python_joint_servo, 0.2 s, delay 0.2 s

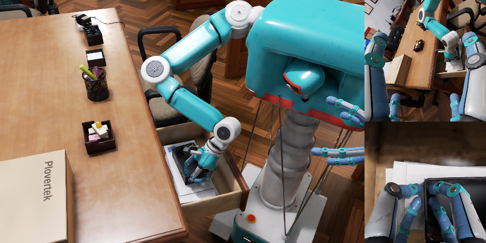R joints 58 44 -83 116 -145 96 83, 414 -224 684, 38 -31 -87, -92 -16 -35, 18, tips 0 -16 122, 15 0 122, 0 16 122, -15 0 122. L joints 55 39 -8 102 -65 83 -126, 438 109 1086, -14 -94 -32, -99 16 -4, 126, tips 0 73 123, 73 0 123, 0 -73 123, -73 0 123. Torso joints 348. Camera 1002 101 1557, -62 -39 -68, -53 85 0
right.servo_j([1.017, 0.766, -1.452, 2.028, -2.536, 1.674, 1.448])
right.gripper.move(0.018)
right.move_thumb(0.000, -0.016, 0.122)
right.move_index(0.015, 0.000, 0.122)
right.move_middle(0.000, 0.016, 0.122)
right.move_ring(-0.015, 0.000, 0.122)
left.servo_j([0.963, 0.675, -0.147, 1.776, -1.141, 1.450, -2.205])
left.gripper.move(0.126)
left.move_thumb(0.000, 0.073, 0.123)
left.move_index(0.073, 0.000, 0.123)
left.move_middle(0.000, -0.073, 0.123)
left.move_ring(-0.073, 0.000, 0.123)
torso.move(0.348)

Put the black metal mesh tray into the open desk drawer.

right.servo_j([1.021, 0.766, -1.448, 2.033, -2.531, 1.679, 1.448])
right.gripper.move(0.027)
right.move_thumb(0.000, -0.020, 0.123)
right.move_index(0.020, 0.000, 0.123)
right.move_middle(0.000, 0.021, 0.123)
right.move_ring(-0.020, 0.000, 0.123)
